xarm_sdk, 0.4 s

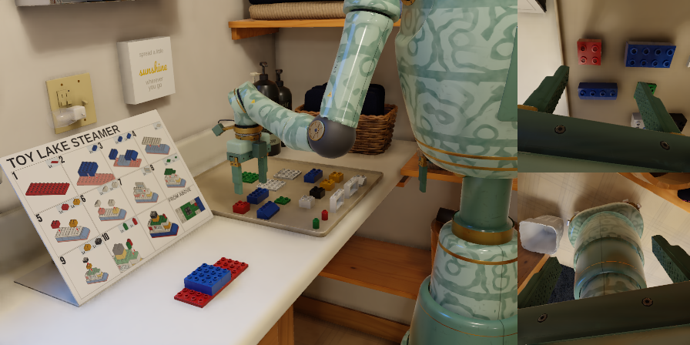R 250 -35 15, 0 0 -100, 0 -100 0, 110. L 227 487 76, 0 0 -100, 67 -74 0, 80. Base. Camera -943 589 522, 94 -10 -34, -12 -99 -5
right.set_servo_cartesian([250.3, -35.0, 14.6, 180.0, 0.0, 0.0])
right.set_gripper_position(850)
left.set_servo_cartesian([226.6, 486.7, 75.6, 180.0, 0.0, 42.4])
left.set_gripper_position(621)
base.move(0.0, 0.0, 0.0)

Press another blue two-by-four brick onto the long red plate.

right.set_servo_cartesian([250.3, -35.1, 14.5, 180.0, 0.0, 0.0])
left.set_servo_cartesian([280.4, 465.9, 70.7, 179.7, -0.1, 53.5])
base.move(0.1, -0.1, 0.0)
